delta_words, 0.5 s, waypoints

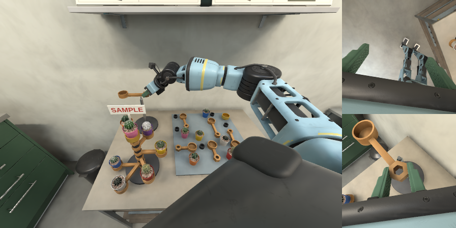R -135 317 555, -65 67 35, 47 0 88, 31. L -472 169 -78, 0 100 0, 68 0 73, 110. Base. Head -32 40. Camera 589, 0 64 77, 100 0 0

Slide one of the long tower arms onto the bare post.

R left 36 down 9 away 21 tipaway 0 close 13 L left 1 B500500500
